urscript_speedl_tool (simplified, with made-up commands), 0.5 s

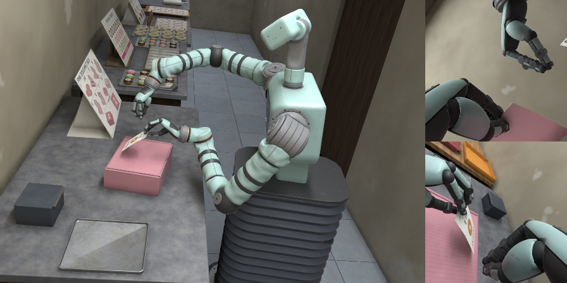R -190 679 1416, -6 99 -9, -60 -11 -79, 0, tips 11 33 104, 18 39 105, 3 40 105. L -150 697 1325, -88 47 -11, 47 88 5, 0, tips 12 -34 104, 17 -42 105, 3 -45 104. Base. Camera 1676, 6 47 88, 99 -13 0

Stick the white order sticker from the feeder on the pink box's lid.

right: speedl(in_tool([0.044, 0.067, 0.091, 0.00, 0.00, 0.00]), a=5)
right: rq_move(255)
right: set_thumb([0.000, 0.000, 0.000])
right: set_index([0.000, 0.000, 0.000])
right: set_middle([0.000, 0.000, 0.000])
left: speedl(in_tool([-0.006, 0.128, 0.011, 0.00, 0.00, 0.00]), a=5)
left: rq_move(255)
left: set_thumb([-0.002, 0.002, 0.001])
left: set_index([0.000, 0.000, 0.000])
left: set_middle([0.000, 0.000, 0.000])
set_base([0.000, 0.000, 0.000])
